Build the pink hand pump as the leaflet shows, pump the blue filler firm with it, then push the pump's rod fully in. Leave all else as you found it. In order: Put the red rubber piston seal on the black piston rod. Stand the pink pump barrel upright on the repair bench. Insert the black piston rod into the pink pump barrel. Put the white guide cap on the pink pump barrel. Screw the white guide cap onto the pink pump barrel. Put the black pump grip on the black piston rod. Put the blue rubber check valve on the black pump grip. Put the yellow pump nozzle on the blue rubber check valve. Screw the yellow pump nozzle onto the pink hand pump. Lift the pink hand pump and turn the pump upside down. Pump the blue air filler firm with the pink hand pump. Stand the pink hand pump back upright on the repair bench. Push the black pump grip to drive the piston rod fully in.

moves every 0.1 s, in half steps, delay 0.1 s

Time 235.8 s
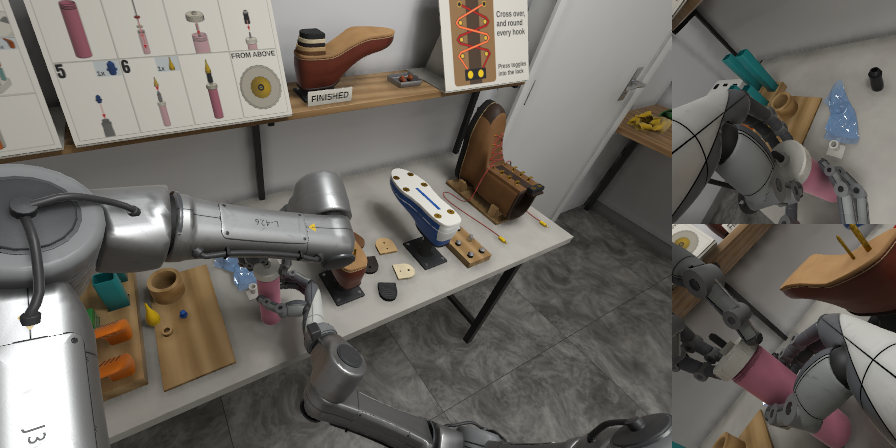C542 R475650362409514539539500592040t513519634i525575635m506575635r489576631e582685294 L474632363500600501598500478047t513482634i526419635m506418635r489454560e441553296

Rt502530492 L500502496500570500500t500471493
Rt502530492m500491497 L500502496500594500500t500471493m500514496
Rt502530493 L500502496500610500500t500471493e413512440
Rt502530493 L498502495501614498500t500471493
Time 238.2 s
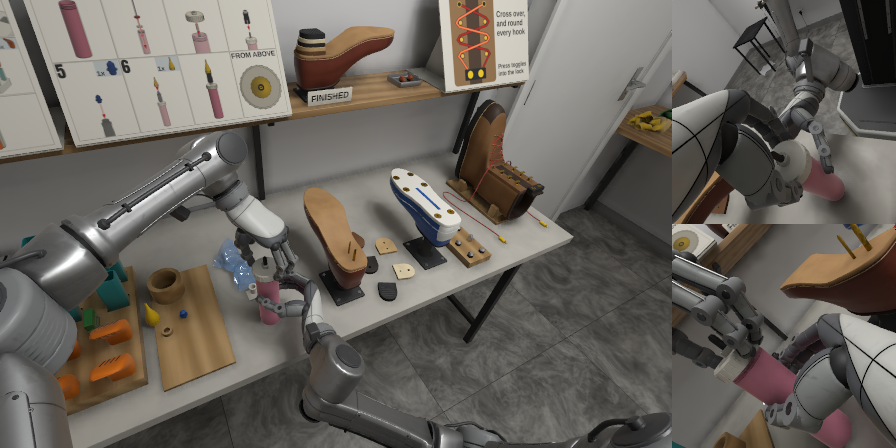C542 R474650362409514539539500592040t513519634i525574635m507575635r489576631e581685293 L473632362500600500405500533047t513482634i526419635m507418635r489454560e423580292

Rt502531492i498484496 Lt500477495i498512498m500511497
Rt502531492 Lt500491499i499505499m500504499
Rt502531492 Lt500501500i500499500m500500501
Rt501531492 Lm500499500
Rt501531492 Lt500501500
Rt501531492 Lt500501500i500499500m500500499
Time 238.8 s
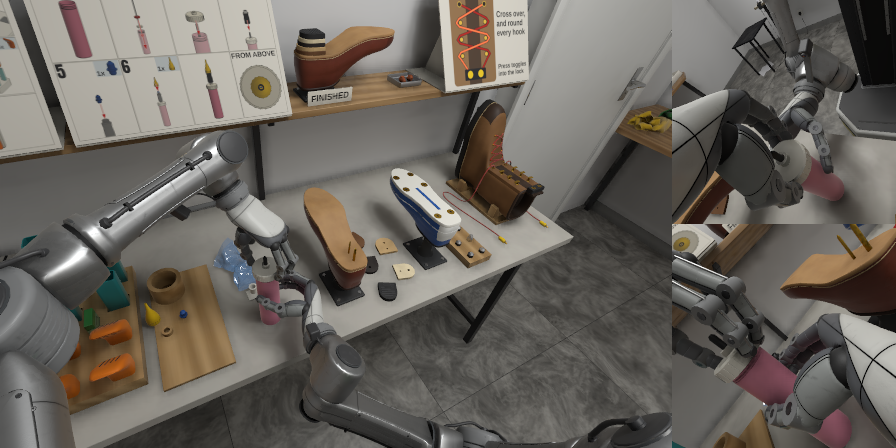C542 R474650362409513539539500592040t513519634i525574636m507575635r489576631e582685293 L473632362500600500406500533051t513483634i526417635m507416636r489454560e424580292

Rt501531492 L501500498t500503500i500498500m500498500
Rt501531492 Lt499505500i500495500m500495500r500501503
Rt501531492 Lt499503500i499495500m500495500r500501506
Rt501531492 Li499497500m500497500r500501506
Rt501531492 L502498496500496500500r500501506
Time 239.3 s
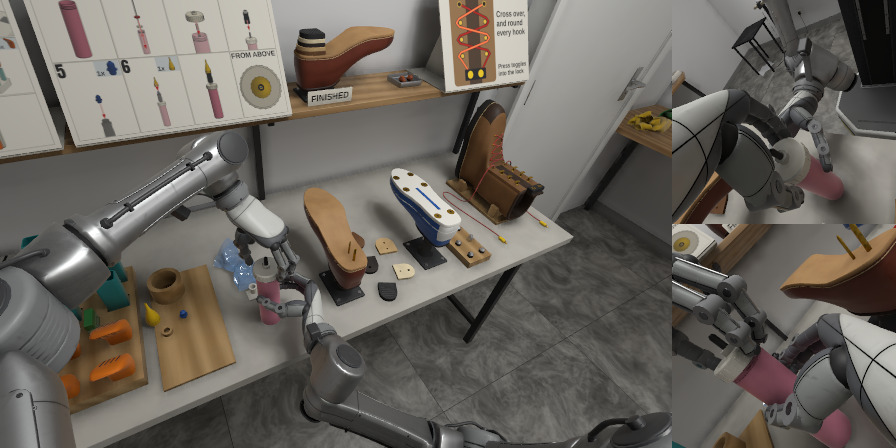C542 R475650362409513539539500592040t513519634i525574636m507575635r489576631e582685293 L473633362500600500406500533060t512487634i526411635m507411636r489455564e424580292

Rt501531492 L502498496500480500500t500502500i500498500m500499500r500501505e486494487
Rt501531492 L501498498500456500500r500501504
Rt501531492 L501496498502428501500r500501503
Rt501531492 L502498496502404501500e440464435
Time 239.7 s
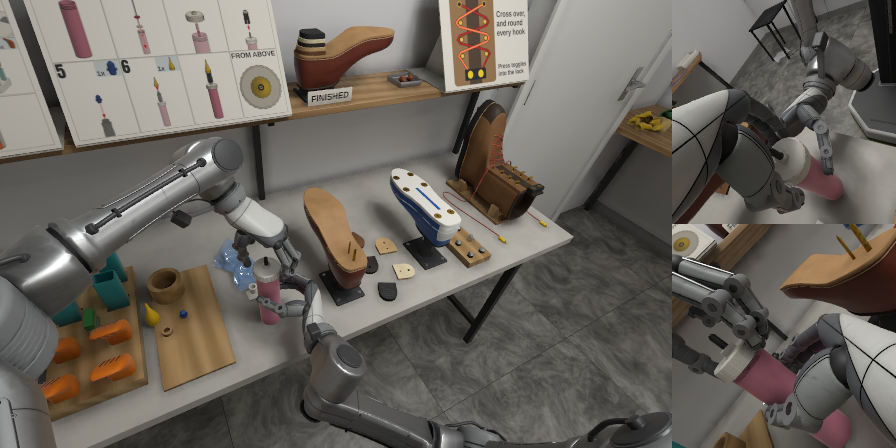C542 R475650362409513539539500592040t513519634i525574636m507575635r489576631e582685293 L473633362499600500401499512063t512489634i525410635m507410636r489456570e420579289

Rt501531492 L503496495503396499500
Rt501531492 L502496496503396499500e466428440
Rt501531492 L504496497504404497500e492408456
Rt501531492 L505496498504418497500
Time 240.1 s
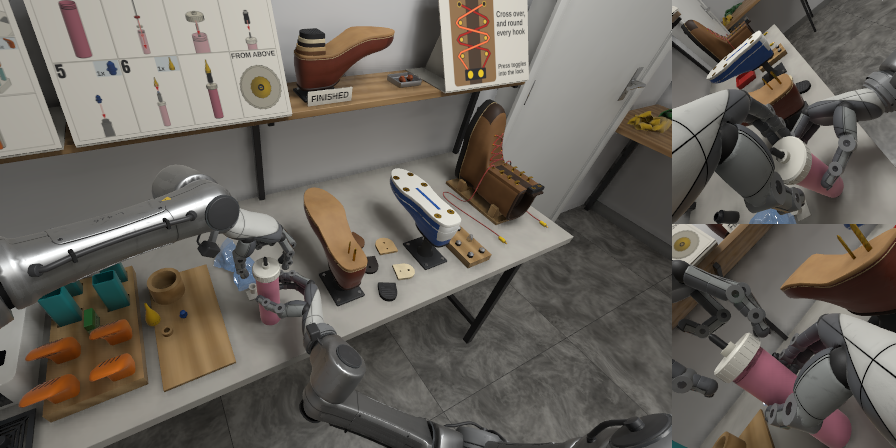C542 R474650362409513539539500592040t513519634i525574636m507575635r489576631e582685294 L473633362498600499418498443063t512489634i525409635m507410636r489457571e410568276

Rt501531492 L506496496503424499500e518426484
Rt501531492 L506500496503424499500
Rt501531492 L506500496503422499500e505492503
Rt501531492 L503500499503418499500
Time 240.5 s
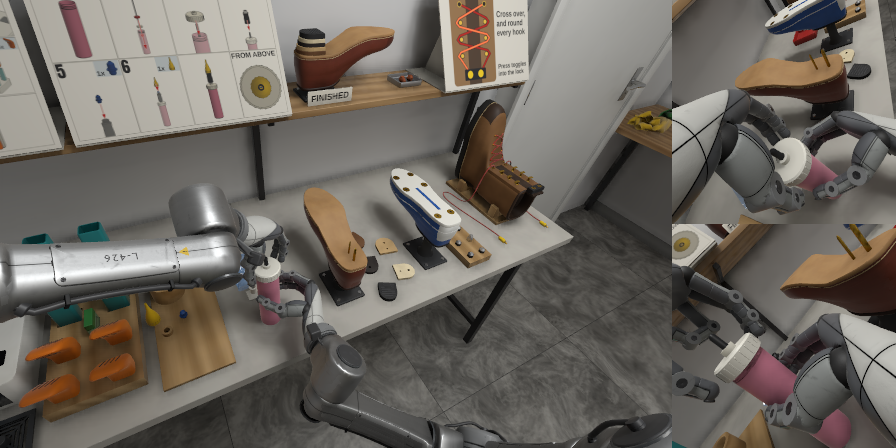C542 R475650362409513539539500592040t513519634i525574636m507575635r489576631e582685294 L473633362499600499461499408063t512489634i525409635m507410636r489457571e413553272

Rt501531492 L504496502502406501500
Rt501531492 L504498502502396501500e541504550
Rt501531492 L505498503502390501500
Rt501531492 L504498502501390503500e581482568
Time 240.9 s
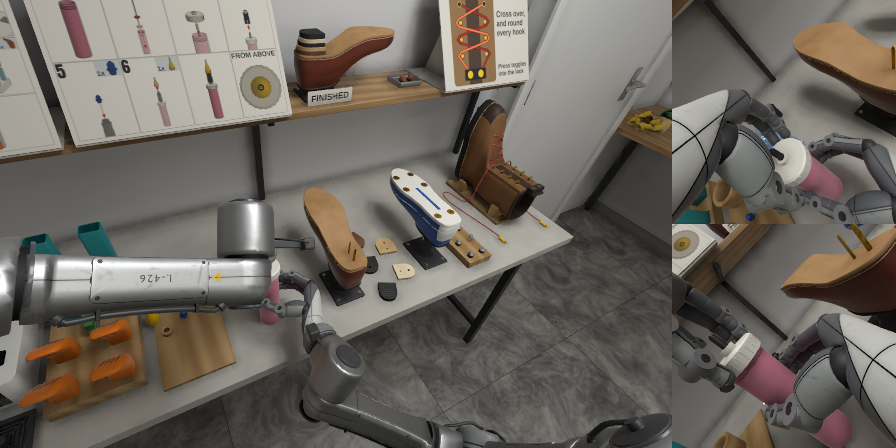C542 R474650362409514539539500592040t513519634i525574636m507575635r489576631e582685294 L473633362501600500529500404063t512489634i525409635m507410636r489457571e417554277

Rt501531492 L504496500500390504500
Rt500531492 L502496501500392504500
Rt500531492 L503498499498406504500e579502557
Rt500531492 L503498499499426502500t500498500i500502500m500502500
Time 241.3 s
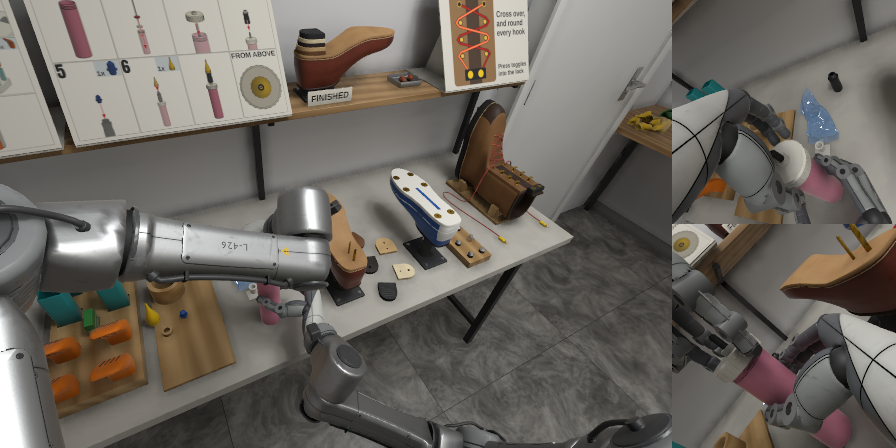C542 R475650362409513539539500592040t513519634i525574636m507575635r489576631e581685294 L474633363501600501587500451063t512489634i525409635m507410636r489457571e432552290

Rt500531492 L503496499499454502500t501495500i500505500m500505500
Rt500531492 L502498496499480502500t501495500m500505500
Rt500531492m499492498 L500498496499494502500t501495500i500505500m500505500
Rt500531492i499484496 Lt501496500i500505500m500505500
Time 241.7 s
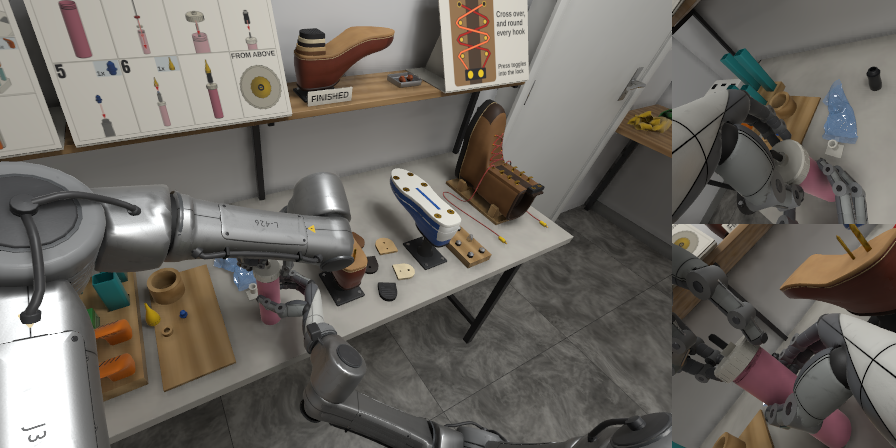C542 R475650362409513539539500592040t513519634i525574636m507575635r489576631e582685293 L474633363500600501597500478054t513485634i525414635m507414636r489457571e441552295

Rt500531492 Lt501496500i500505500m500505500
Rt500531492 Lt500501500i500505500m500501500
Rt500531492 L501500498500504500500t500495500i500502500m500503499
Rt500531492 L501500498500522500500t501483498i499507499m500508498r500499497
Rt500531492 L501498498500546500500t502472494i499511498m499513496r500500497
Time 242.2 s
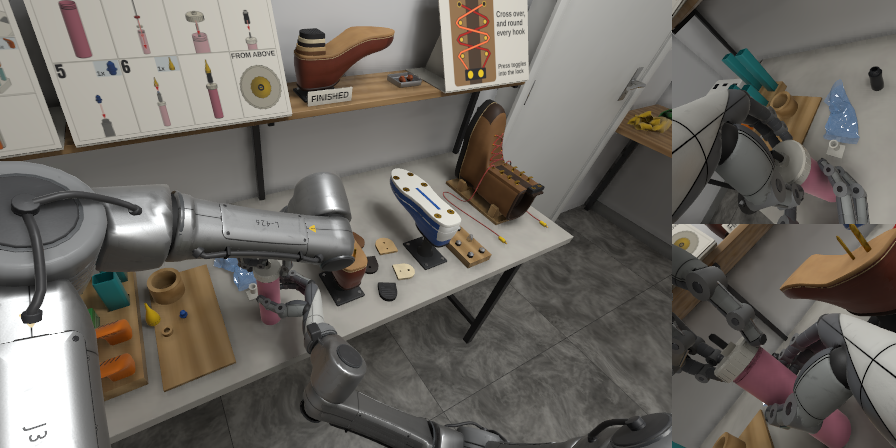C542 R475650362409513539539500592040t513519634i525574636m506575635r489576631e582685293 L474633363500600501597500476050t513484634i526418636m507417636r489457571e440552295

Rt500531492 L499498497500576500500t502470493i499513497m499514496r500500497e444496463
Rt500531492 L500498496500598500500t502470493i499515497m500516496r500500497
Rt500531492 L501498494500610500500t502471493r500500497
Rt500531492 L500498496501614498500t502471493r500500497e412518433
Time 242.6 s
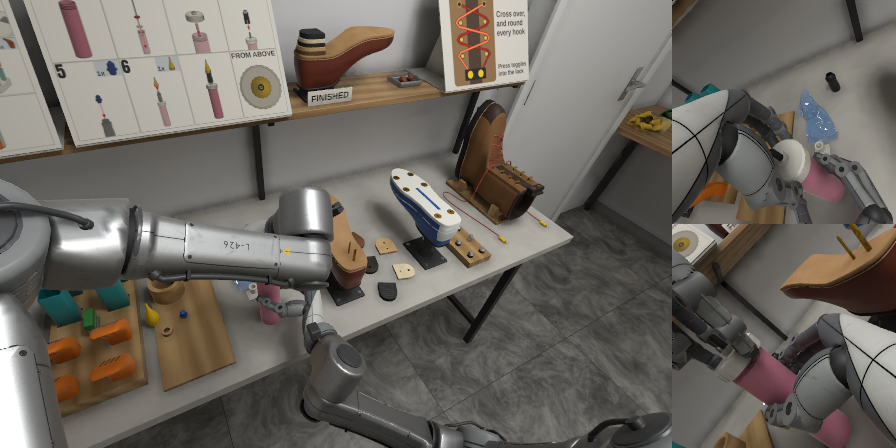C542 R475650362409513539539501592040t513519634i525574636m506575635r489576631e582685294 L474633363499600500575501434047t513482634i526419635m506417635r489456568e431552289

Rt500531492 L500498496501612498500t502471493i498515497r500499497
Rt500531492 L500498496501612498500t502470493r500499497
Rt500531492 L500498496501604498500t502471493m499516495r500499497e457504451
Rt500531492 L499500497499596497500t502471493r500499497e489474471
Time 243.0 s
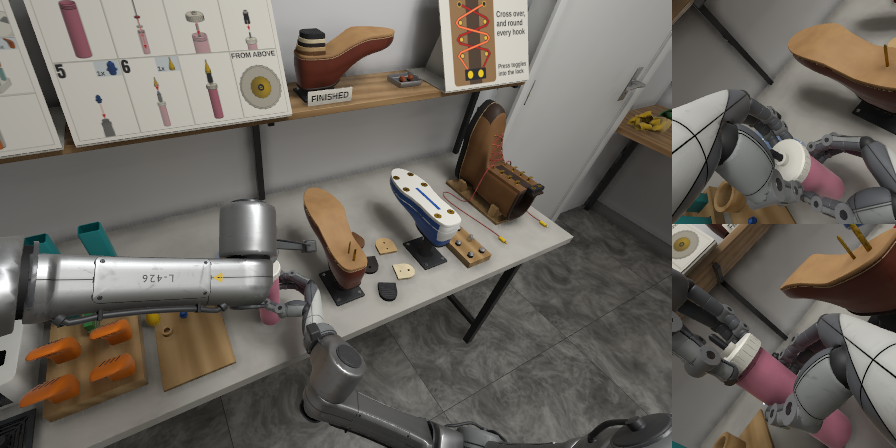C542 R475650362409513539539500592040t513519634i525574636m506575635r489576631e582685293 L474633362498600499505500400047t513482634i526419635m507418636r489455564e415555276

Rt500531492 L499500497499586497500t502471493
Rt500531492 L498498499501576498500t502470493r500499498e507486499
Rt499531492 L497498501501570498500t502470493r500499499e486540507
Rt499531492 L500498500498572499500t502470493e468602516
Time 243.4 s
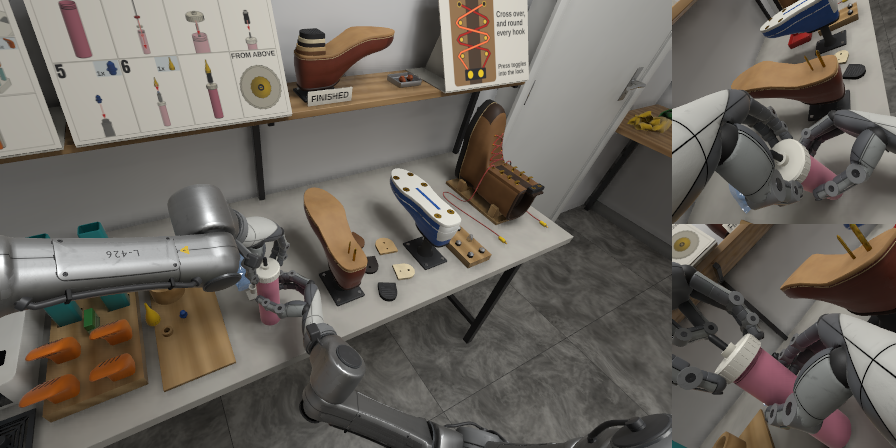C542 R475650362409513539539500592040t513518634i525574636m506575635r489576631e581685294 L473633362498600500445499416047t513482634i526419635m507418635r489454561e415550272

Rt499531492 L500498500498586499500t502470493e472642531
Rt499531492 L499498497498600499500t502470493
Rt499531491 L499498497498610499500t502470493m500515496
Rt499531491 L503498499498610499500t502470493
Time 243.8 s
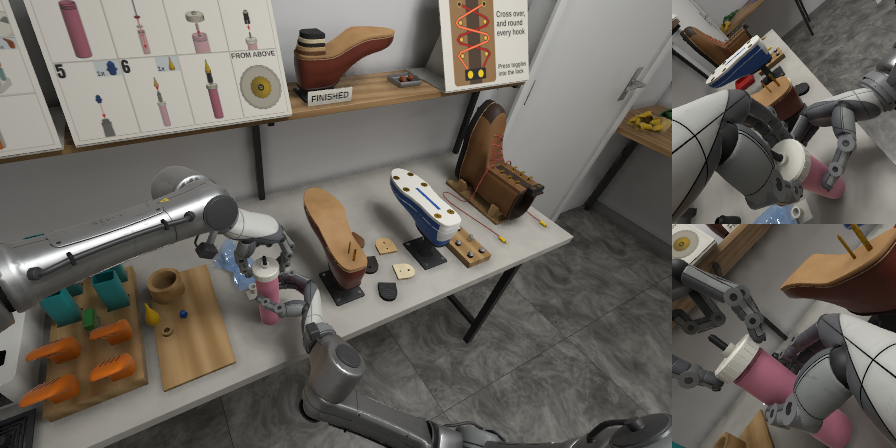C542 R474650362409514539539500592040t513519634i525574636m506575635r489576631e581685294 L473633362499600501408499461047t513482634i526419635m507418635r489454560e410572277

Rt499531492 L503498499496592498500t502470493
Rt499531492 L503498499497572501500t502471493e564518561
Rt499531492 L501498498497540501500t502470493
Rt499531492 Lt502471493
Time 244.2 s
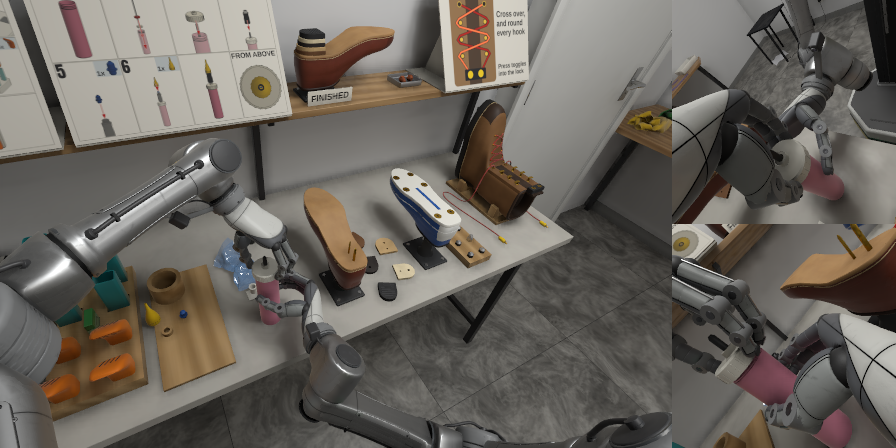C542 R474650362409514539539500592040t513519634i525574636m506575635r489576631e581685293 L473633362501600501404500526047t513482634i526419635m507418635r489454560e421581290

Rt499531492 L501498498499502502500t502470493
Rt499531492 Lt502470493
Rt499531492 Lt501479496i499511498m500511497
Rt499531492 Lt500494499i500503499m500503499
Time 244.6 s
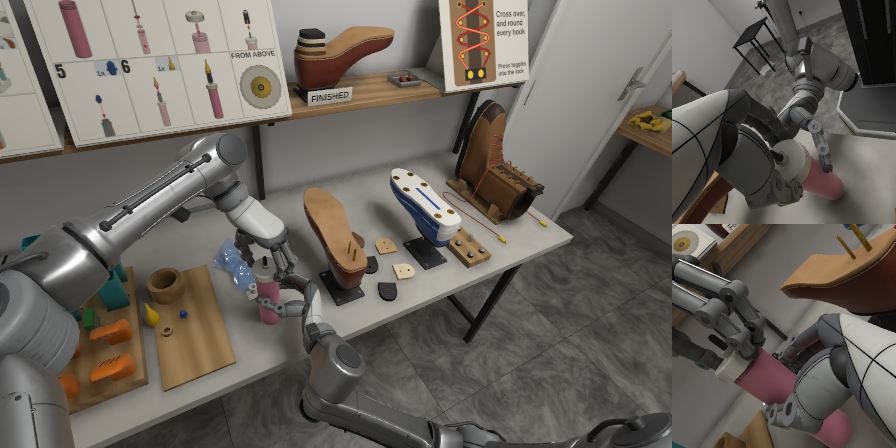C542 R474650362409513539539500592040t513519634i525574636m506575635r489576631e581685293 L473633362500600500405500532047t513482634i526419635m507418635r489454560e423581292

Rt499531492 Lt500501500i500499500m500499500
Rt499531492
Rt499531492 Lt500501500
Rt499531492 Li500499500m500499500
Rt499531492i498484495 Lt500503500i500497500m500497500
Rt499531492 Lt499505500i499494500m500494500r500501504
Rt498531492 Lt499503500m500496500r500503506
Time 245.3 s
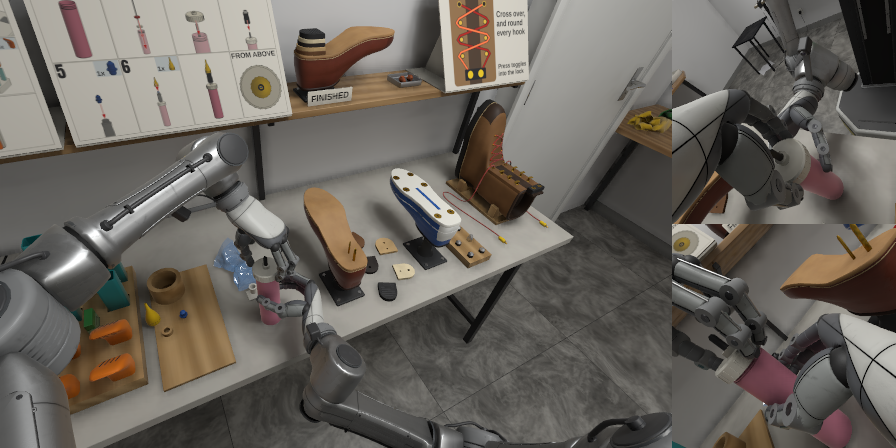C542 R475650362409513539539500592040t513519634i525574636m506575635r489576631e582685293 L473633362500600500405500532054t513485634i526415635m507414636r489454560e424581292

Rt498531492 Lt500501500i500498500m500499500r500503507
Rt498531492 L501498498500496500500t500501500i500499500m500499500r500501506
Rt498531492 L501498498500476500500t500502500i500498500r500500505
Rt498531492 L502498496500452500500e464490468
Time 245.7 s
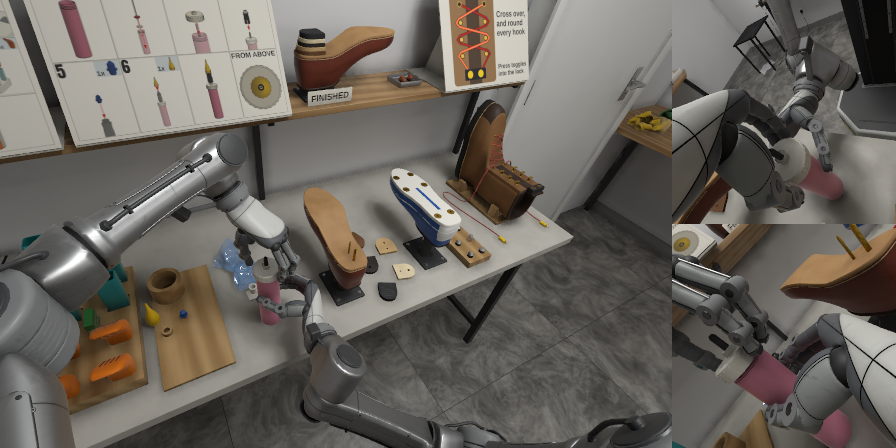C542 R475650362409513539539500592040t513519634i525574636m506575635r489576631e582685293 L473633362500600500405500530061t512488634i526411635m507411636r489457568e423581292

Rt498531492 L500498496502422501500t500501500i500499500r500500502
Rt498531492 L500498496502400501500e437462431
Rt498531492 L502496496503392499500
Rt498531492 L504496497503394499500e472418443
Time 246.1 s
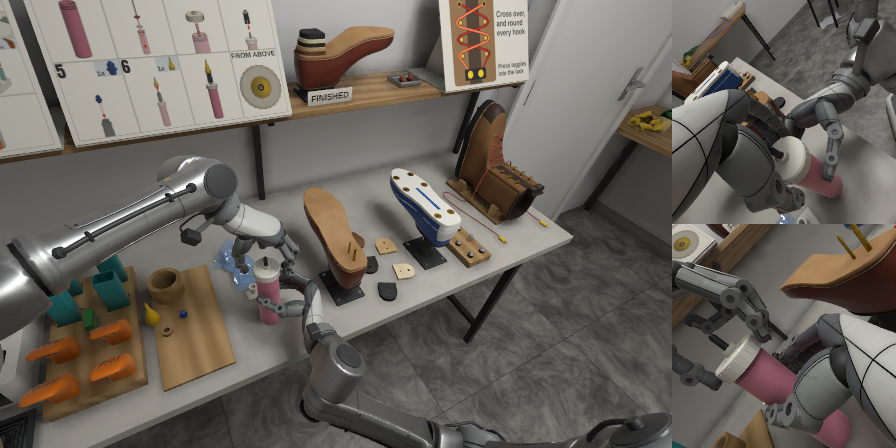C542 R474650362409514539539500592040t513519634i525574636m506575635r489576631e582685294 L473633362498600499404498472063t512489634i525409635m507410636r489456571e413576281

Rt498531492 L505498498504406497500
Rt498531492 L506496496504418497500e506424474
Rt498531492 L504498495503422499500e512444488
Rt498531492 L504498495503420499500
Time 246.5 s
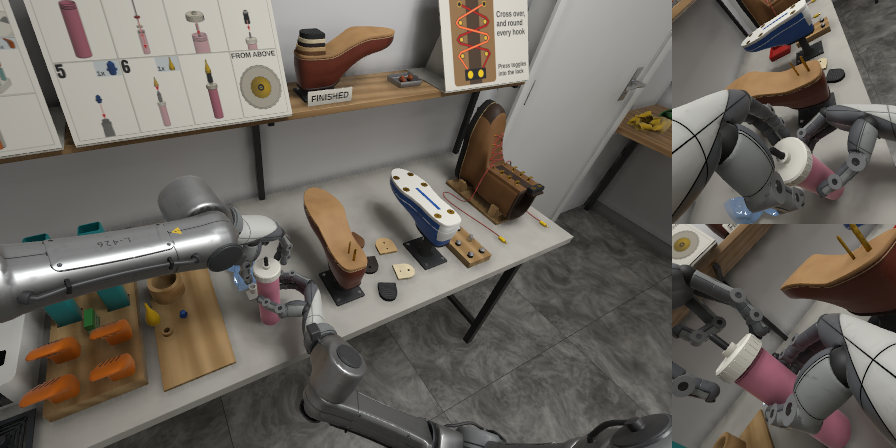C542 R475650362409513539539500592040t513519634i525574636m506575635r489576631e582685294 L473633362499600499447498415063t512489634i525409635m507410636r489456571e411557272

Rt498531492 L505498498503418499500
Rt498531492 L504498500503410499500e513512524
Rt497531492 L504498502502400501500
Rt497531492 L505498503501392503500
